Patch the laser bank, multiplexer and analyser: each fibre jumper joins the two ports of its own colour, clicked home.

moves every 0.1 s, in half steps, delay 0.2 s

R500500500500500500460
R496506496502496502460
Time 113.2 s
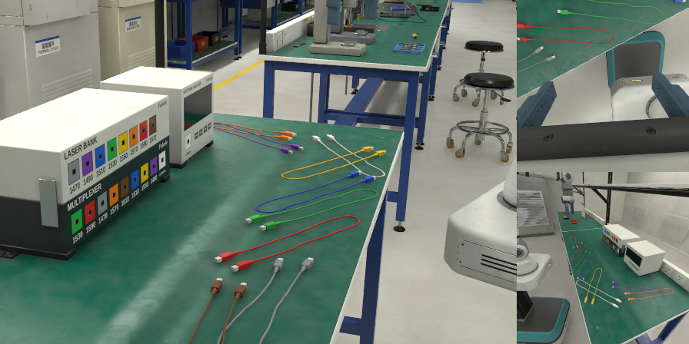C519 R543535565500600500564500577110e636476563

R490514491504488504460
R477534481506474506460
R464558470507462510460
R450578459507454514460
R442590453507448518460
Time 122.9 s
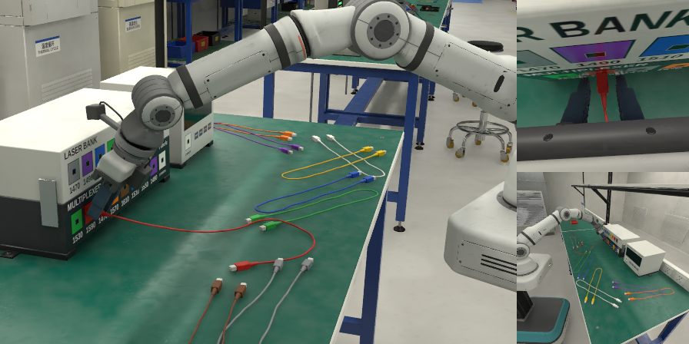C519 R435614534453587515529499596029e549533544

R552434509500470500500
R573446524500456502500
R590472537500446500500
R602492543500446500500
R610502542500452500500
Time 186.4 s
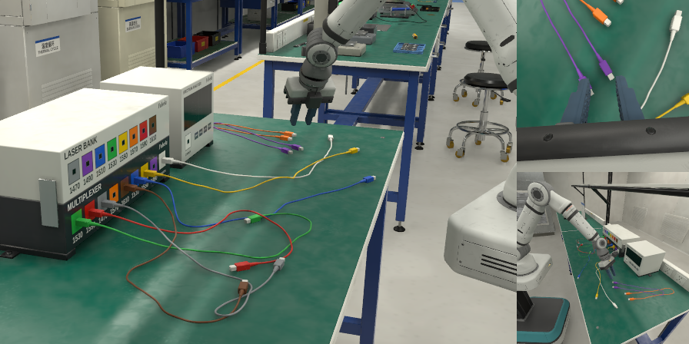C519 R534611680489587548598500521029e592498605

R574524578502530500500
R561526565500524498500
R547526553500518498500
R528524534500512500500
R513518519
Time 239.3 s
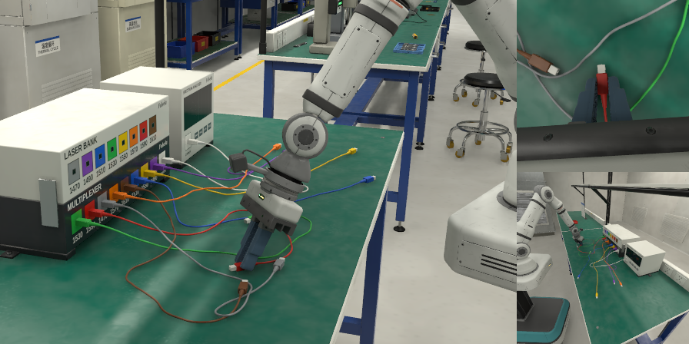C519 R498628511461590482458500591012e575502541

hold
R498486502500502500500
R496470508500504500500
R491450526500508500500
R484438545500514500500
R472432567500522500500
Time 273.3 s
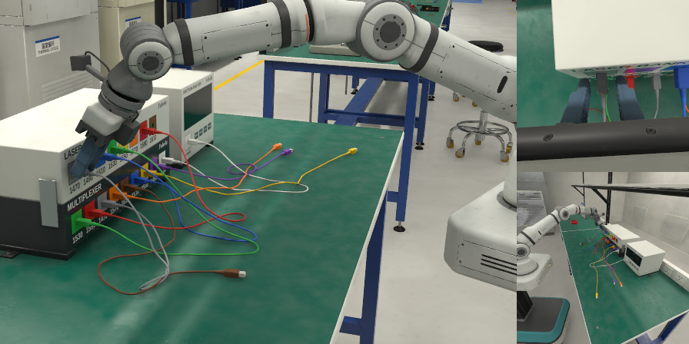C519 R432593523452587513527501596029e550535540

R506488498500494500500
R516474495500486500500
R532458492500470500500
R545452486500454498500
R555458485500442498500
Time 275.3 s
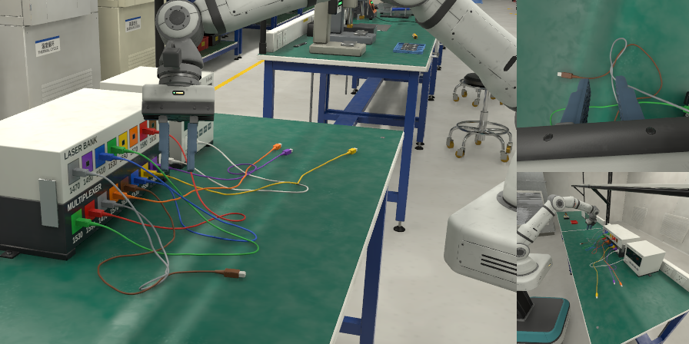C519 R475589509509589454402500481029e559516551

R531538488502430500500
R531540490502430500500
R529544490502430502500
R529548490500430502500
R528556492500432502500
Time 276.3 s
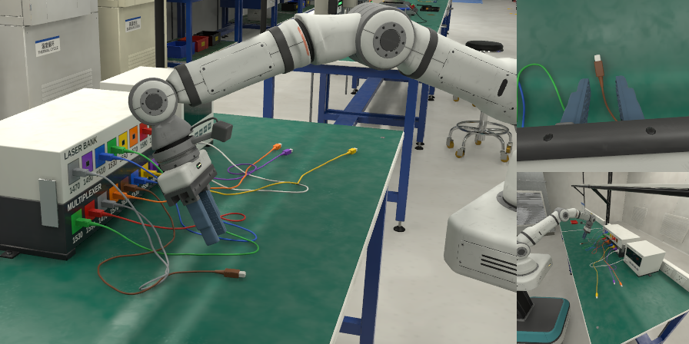C519 R489616505543590492481500402029e549538536

R502514500
hold
hold
hold
R510506503500502500500
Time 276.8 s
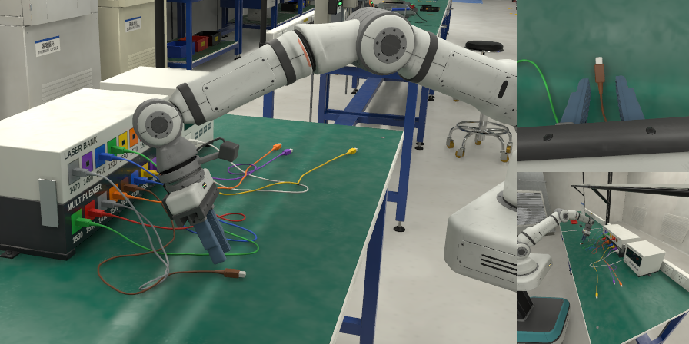C519 R491620504544590493485500401029e549539535

R518514503500504500500
R518524503500504500500
R512530503
R506526502500502500500
R502518500
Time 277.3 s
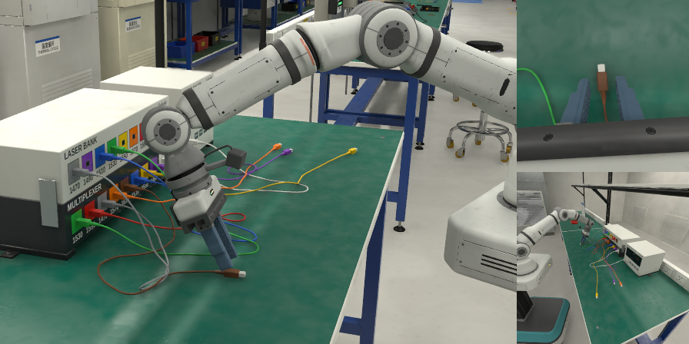C519 R494625505544590492483500401029e550537536

hold
hold
R500500500500500500472
hold
hold
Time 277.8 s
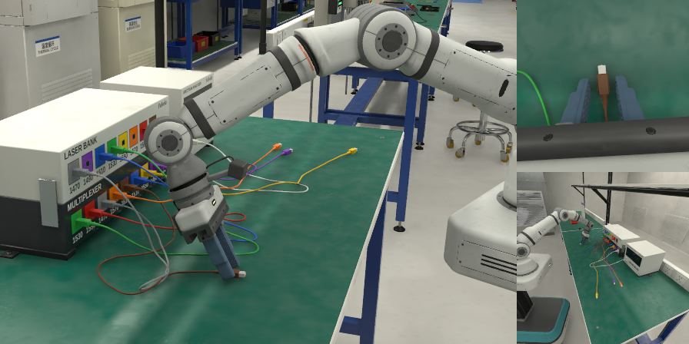C519 R494627505543590492482500402027e549537536

hold
hold
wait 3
R502484500500504500500
R502466504500512500500
R505440512500528500500
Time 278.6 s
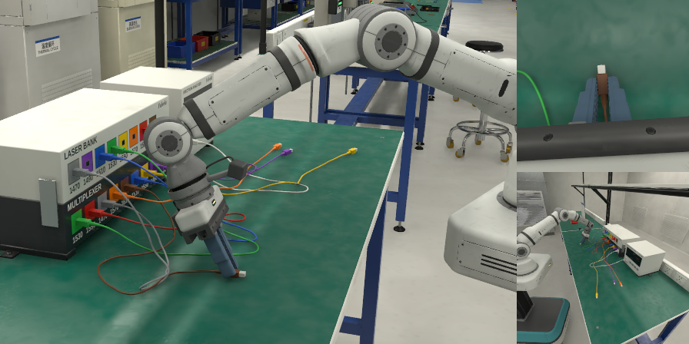C519 R494627505543590492482500402012e550537536

R509420523500544500500
R512410535500558500500
R516412547500568500500
R515422555500572500500
R515430557500572500500
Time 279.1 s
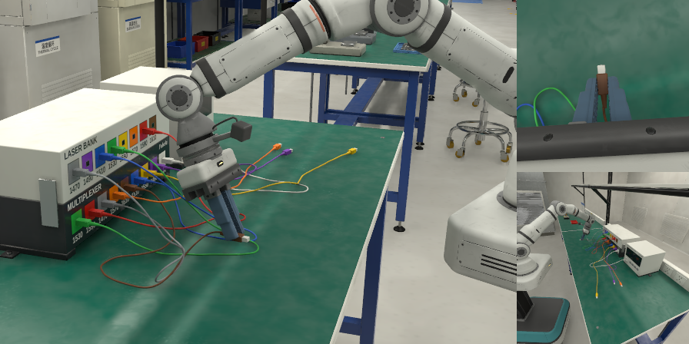C519 R496609511537590477446500416012e559517546

R511438559500572500500
R509444561500570500500
R505452564500570500500
R502458566500572500500
R498462568500572500500
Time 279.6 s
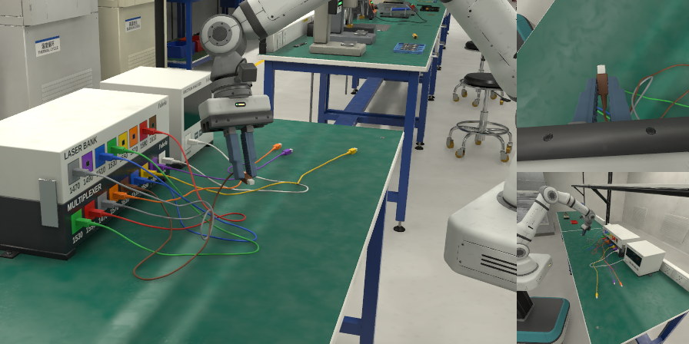C519 R499591527514590458405500468012e576497559

R494466568500570500500
R488472569500570500500
R484476573500572500500
R478480575502572500500
R474484575502572500500
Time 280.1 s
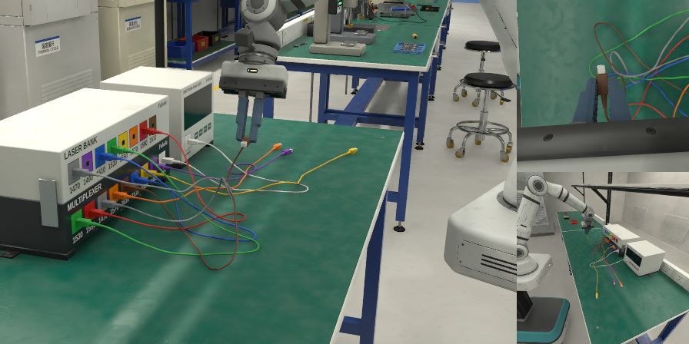C519 R497582546484590459406500535012e591488566

R468490574500572500500
R464494578500572500500
R456500580500572500500
R452504582500572500500
R443512585500572500500
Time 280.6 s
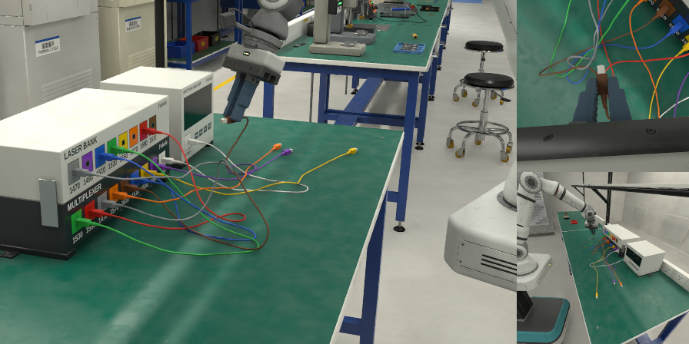C519 R489579566462590478449500586012e593487569

R435518585500572500500
R428530582502568500500
R424538576502558500500
R431542558500542500500
R444540541500526502500
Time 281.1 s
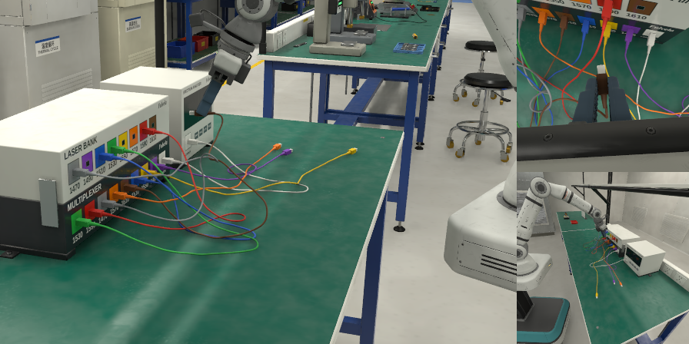C519 R472585589457590505511499599012e579496573

R461530522502512502500
R477520511502504500500
R490510503
hold
hold
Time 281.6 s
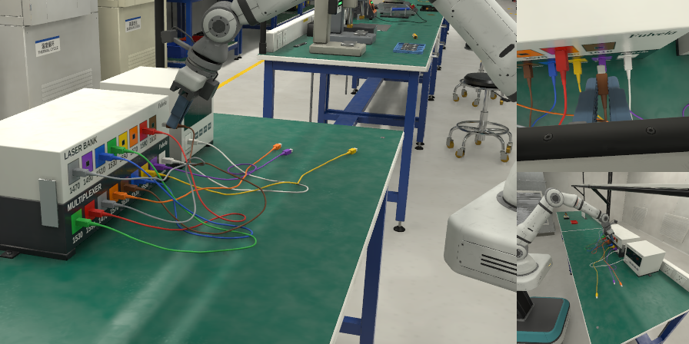C519 R460593597458590513528499596012e569505575

R494500502498502500500
R486502503
R484502505498502500500
R484498503
R488498503
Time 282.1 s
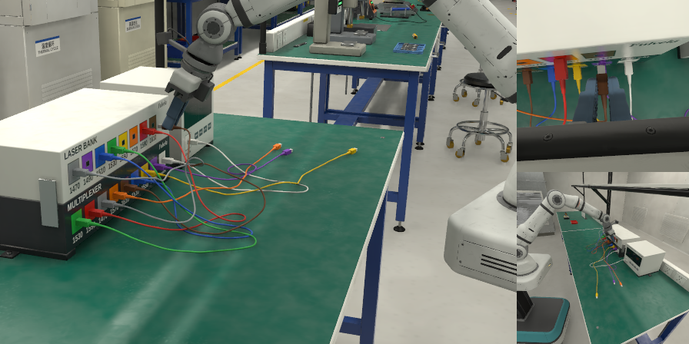C519 R457593598459590513530500596012e567507576

R490500503
R490500503
R488500505
R486500505
R482502507
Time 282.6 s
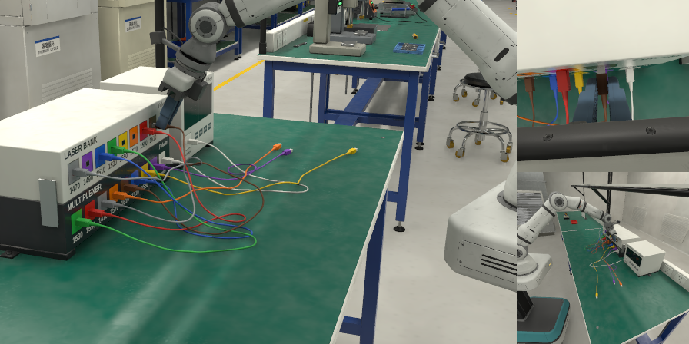C519 R455593598459590512530500596012e565509576

R479502509
R477504509502500504500
R482504507
hold
R490502503
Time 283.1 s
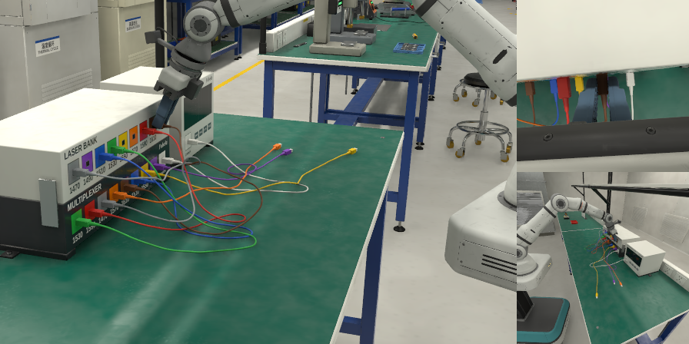C519 R453593599460591512529500596012e563511577

R498502502
R500500502
R502500500
hold
hold
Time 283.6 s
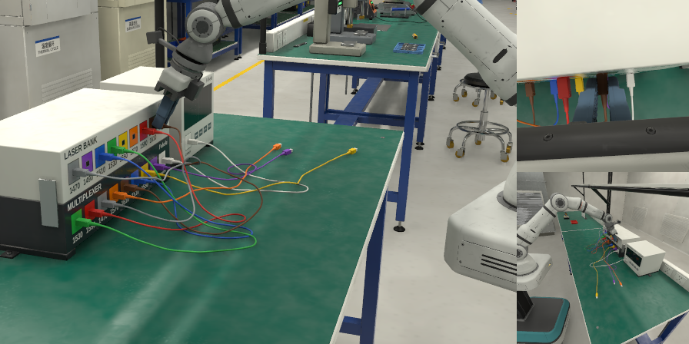C519 R453593599458590513530500596012e564510576

R504500500500500500517
hold
hold
R500498500
hold
hold
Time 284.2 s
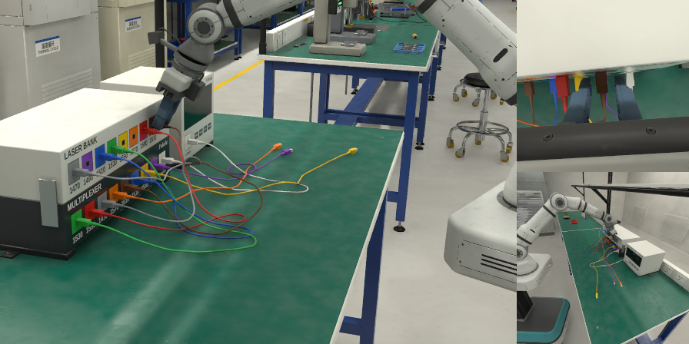C519 R454593599458590513530500596029e564510576

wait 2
R506486500500504500500
R516472501500510500500
R540456510500520500500
R563448523500532500500
R586454543500544502500
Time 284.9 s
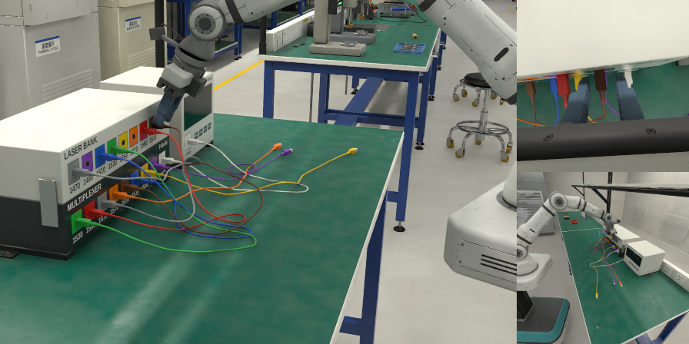C519 R456589599459590515535500594029e568505575

R601468557502550502500
R607484566502554500500
R606494570502554500500
R604506572502552500500
R604512574502552500500
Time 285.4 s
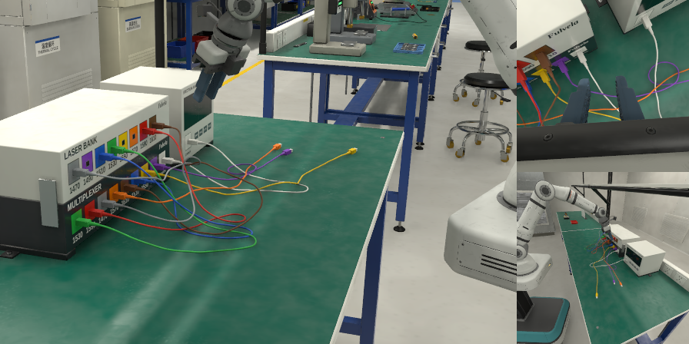C519 R481580613468589532571500570029e585492576

R602518574500552500500
R602522572502552500500
R602528572502552498500
R600532571502550498500
R600536573502550500500
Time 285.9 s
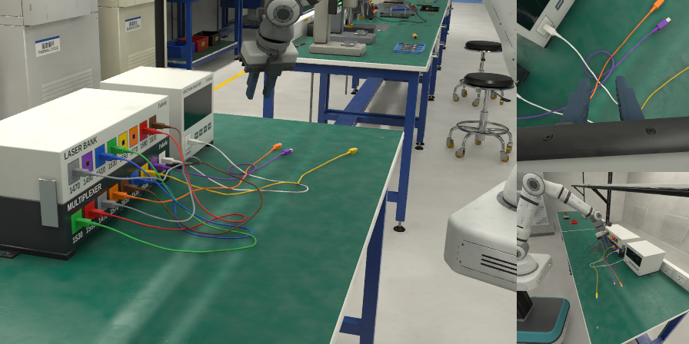C519 R508585633486588545596501529029e594488580

R600538571502550500500
R598542569502548498500
R594548569502548498500
R593552567502546498500
R591556565502544498500
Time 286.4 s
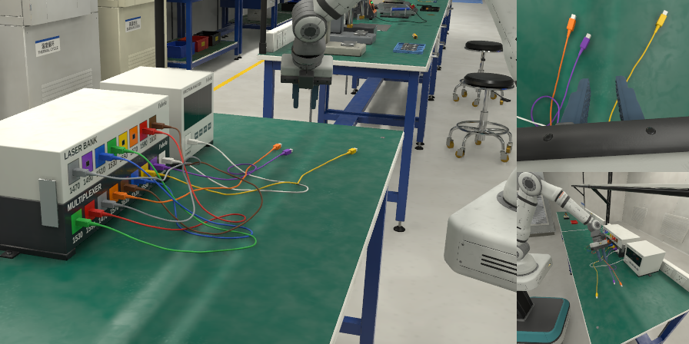C519 R535595652508587548599500484029e595489588

R585560563502540500500
R579566558502536500500
R562564547500528498500
R542556534500518498500
R525542521500510500500
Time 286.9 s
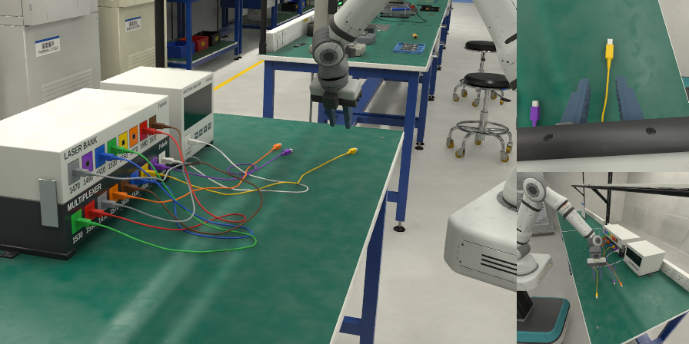C519 R558612669525587543585500448029e593496603

R513528511
R504512504
hold
R500500500
hold
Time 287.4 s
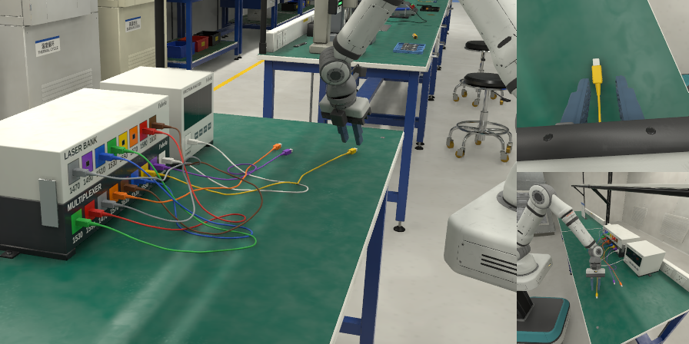C519 R563620673528587541582500443029e591500608

hold
hold
R501504510
R503512520502502500500
R503526520
R503532514
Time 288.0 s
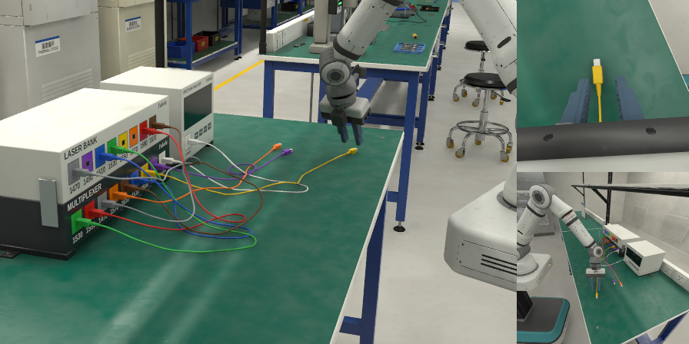C519 R563621675528587541582500443029e591501609

R502526506
R500516502500500500500
R500508500
hold
hold
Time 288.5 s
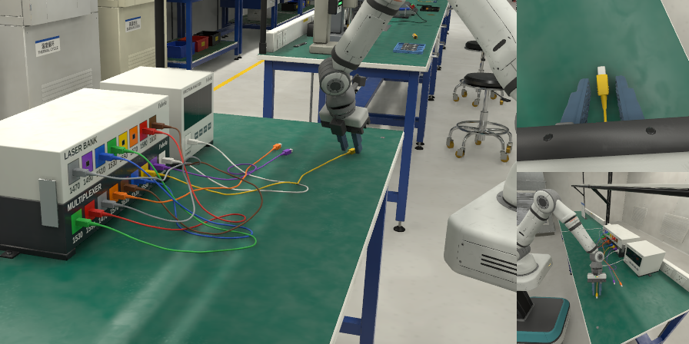C519 R563627678529586541581500442029e588505612

R500498500500500500472
hold
R500500500
hold
hold
hold
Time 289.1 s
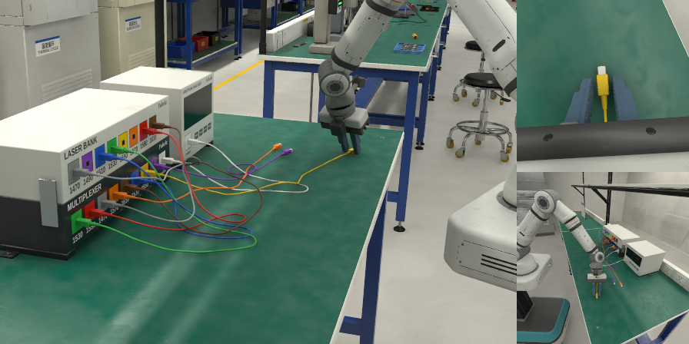C519 R563627678529586541581500442014e588505613

hold
hold
R496486496500496500500
R489472487500490500500
R474458469500482500500
R457452450500472500500
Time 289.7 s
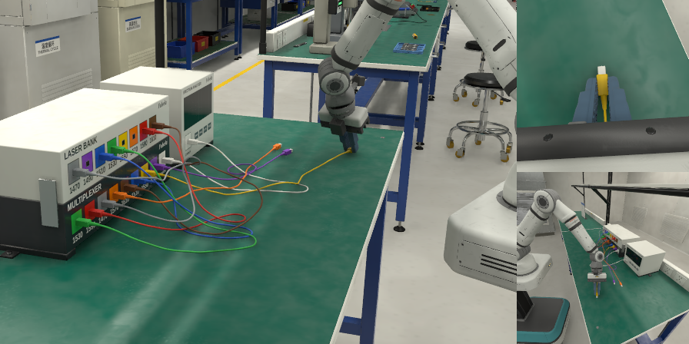C519 R562625677527586542583500445012e589503611

R439448433500464500500
R430450420500460500500
R424456416498458500500
R422462414498458500500
R422466414500458500500
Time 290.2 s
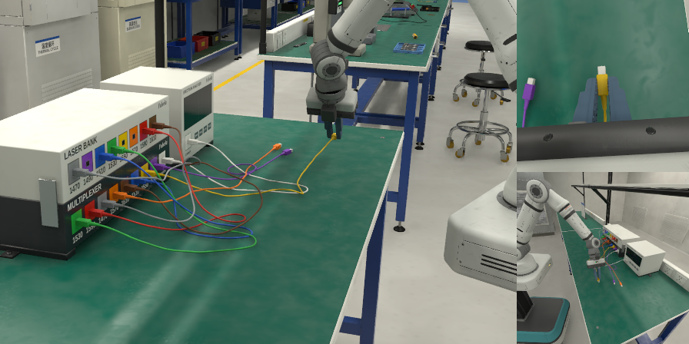C519 R546612658512586549597500475012e592493594

R420466414500458500500
R420468414498460500500
R420470414498460502500
R418472414500460502500
R418474414500458500500
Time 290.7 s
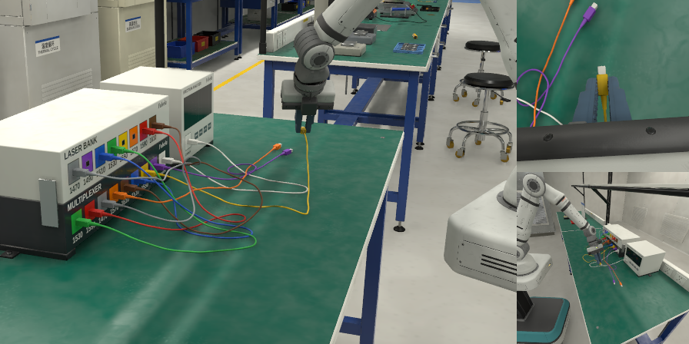C519 R525603634493587550599500514012e592489581

R416476413498458500500
R416476415498460500500
R416476415500460502500
R416478413500460502500
R416480415500460500500
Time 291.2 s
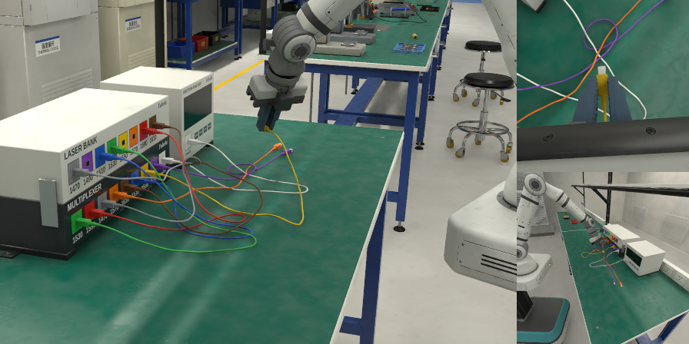C519 R502596611475587543587500550012e590489572

R414484415498460500500
R414484415498460502500
R414484417500460502500
R412486419500460500500
R410492419500462500500
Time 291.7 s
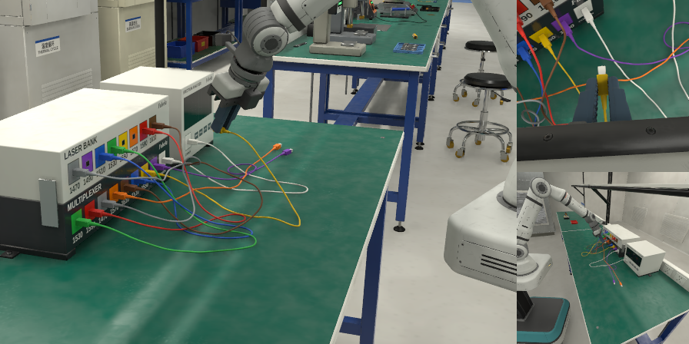C519 R479591587461587531562500578012e582493566

R410496423500464502500
R412498429500466502500
R421506446498470500500
R434512462498478500500
R455514480500488502500
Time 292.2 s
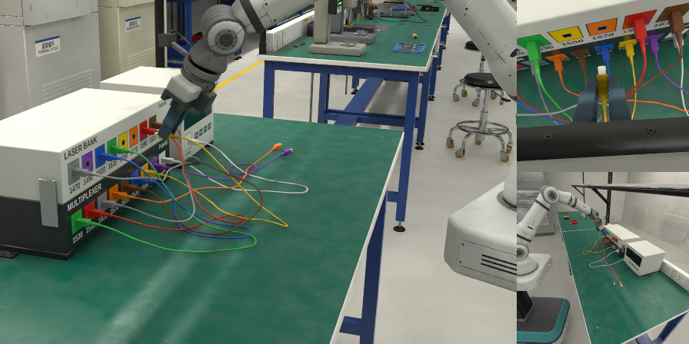C519 R456591567454587517534500594012e569504561

R474512493500494502500
R488506499
hold
hold
hold
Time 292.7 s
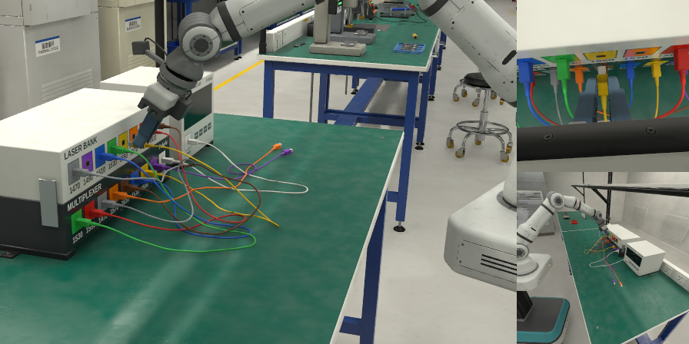C519 R449593565452587513528501596012e564509560

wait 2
R498500502
R492500504500498500500
R490500505
R490498503
R492498504
R492500504
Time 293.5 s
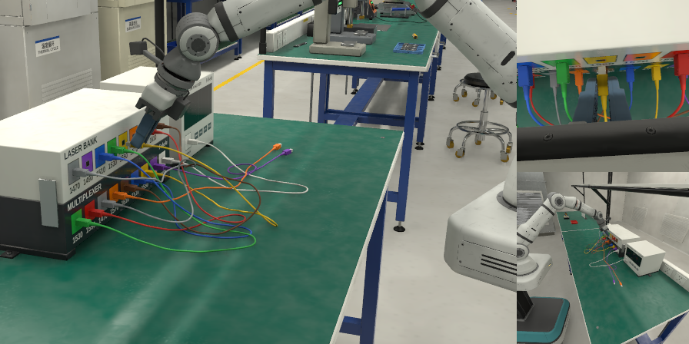C519 R447593565452587513527501596012e562511561

R490500503
R488500505
R484500507
R482502507
R479502509
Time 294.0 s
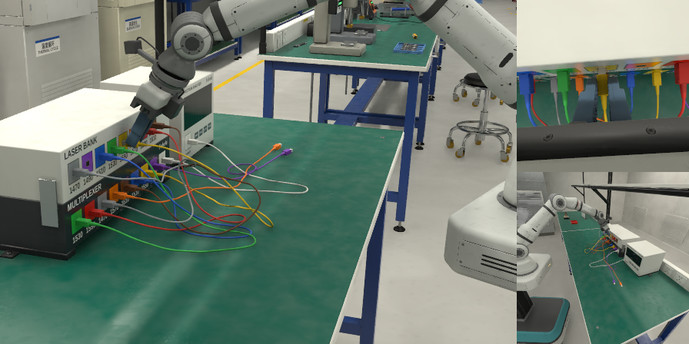C519 R445593566453587513527501596012e560513561

R477504509
hold
hold
R490502505
R498500504
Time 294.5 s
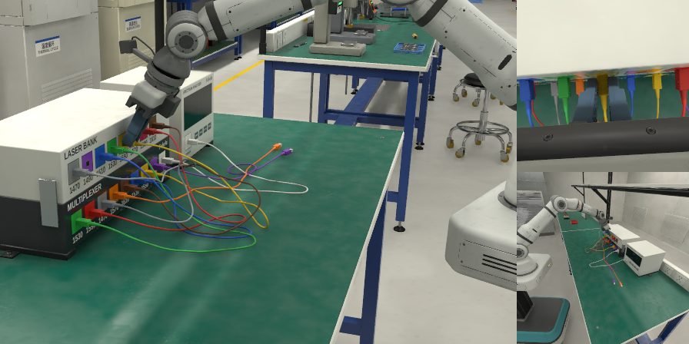C519 R444593566454588513527501596012e559515561

R500500502
R502500502502500502500
hold
hold
R502498502500500500517
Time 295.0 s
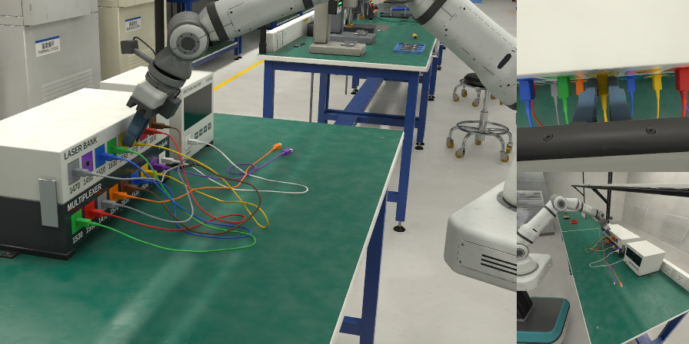C519 R444593566452587513527501596012e560513561

hold
hold
R502500500
hold
hold
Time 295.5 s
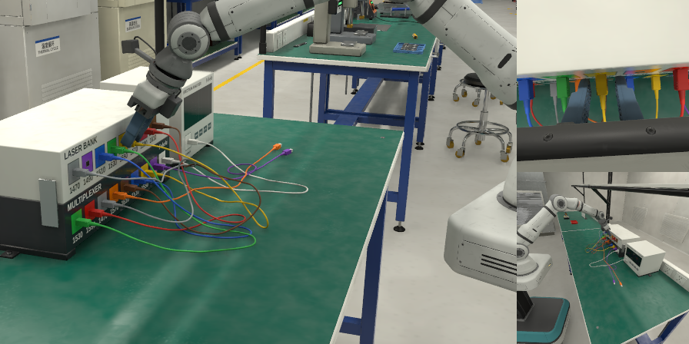C519 R444593567452587513527501596029e560513561

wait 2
R508486500500504500500
R518470503500510500500
R535454520500520500500
R552450543500530500500
R566458572500540500500
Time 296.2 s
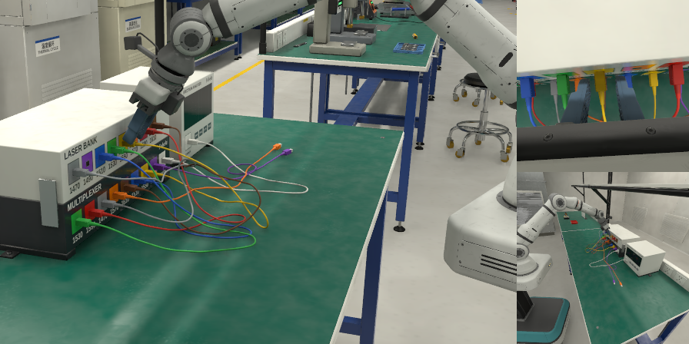C519 R447589567453587515532501595029e564509561

R573470592500548500500
R573486602500550498500
R570498608500550498500
R568508610500548498500
R566512610500548500500
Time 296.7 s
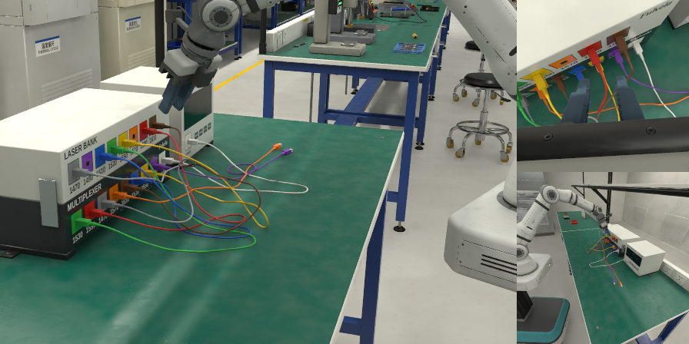C519 R465581589463587533567501574029e575499567

R566518608500548500500
R564522608502546498500
R564528608502544498500
R562532607500546500500
R564534608500546500500
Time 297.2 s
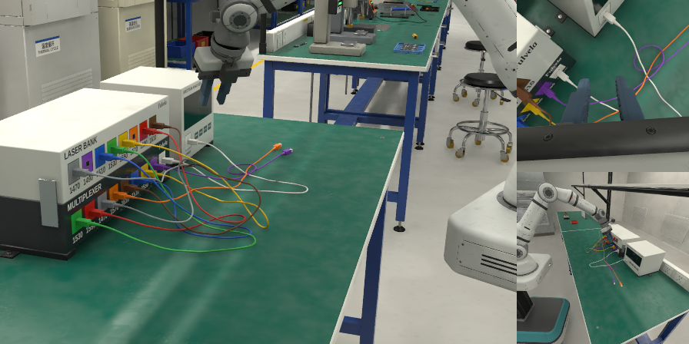C519 R482585619481587546592500538029e577498577

R562538605500544498500
R561542603500542498500
R561546603500542500500
R561550601502542500500
R559554597502540500500
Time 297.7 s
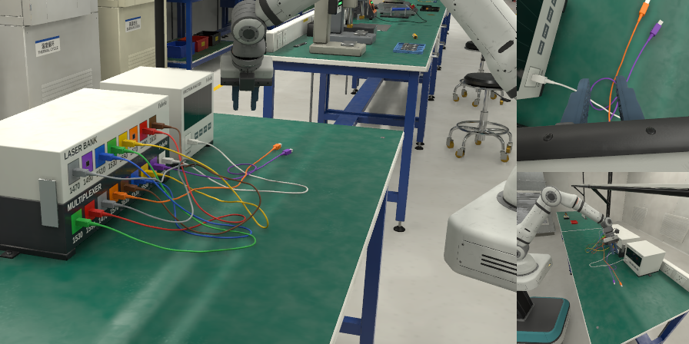C519 R499596648501587549600500498029e575504590

R553560593500538500500
R549564587500534500500
R540564568500524500500
R529556550502516500500
R516542529502508500500
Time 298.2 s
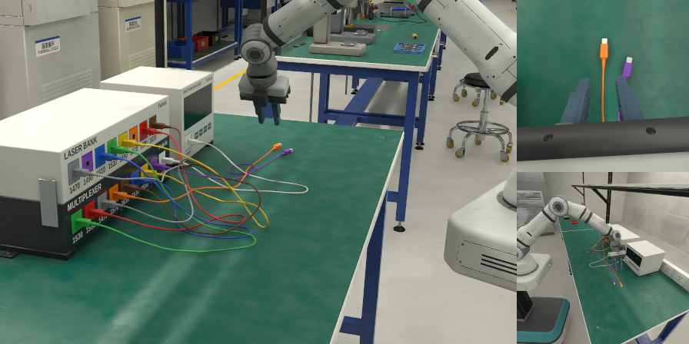C519 R513612674518587546593500463029e571515606

R509528515500504500500
R502512504
R500504500
hold
hold
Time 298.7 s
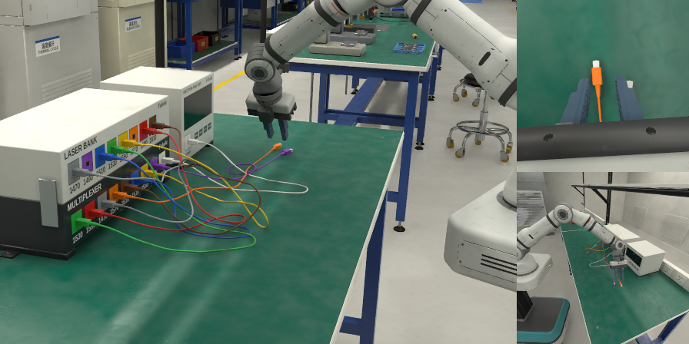C519 R517620679521587545591500458029e570520609

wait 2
R500504508
R499512518
R499524518500502500500
R497530512
R498526506
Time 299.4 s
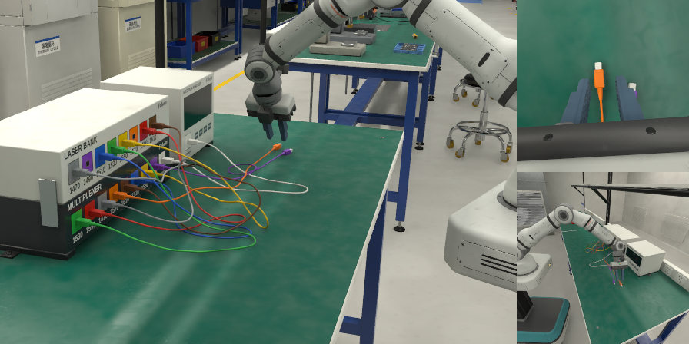C519 R516622682521587545591500458029e569523611

R500516502
R502508500
hold
hold
R500498500500500500472
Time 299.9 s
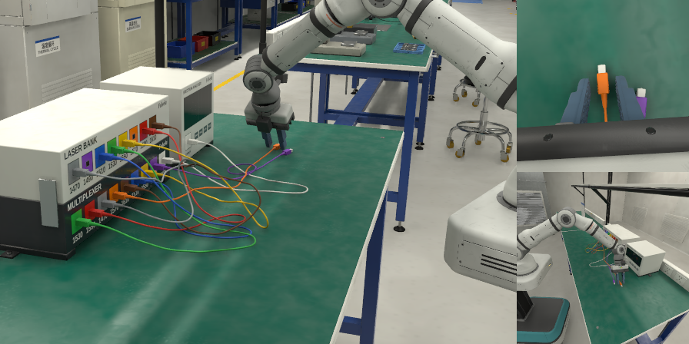C519 R516627683521587545590500457029e567525613

hold
hold
hold
hold
hold
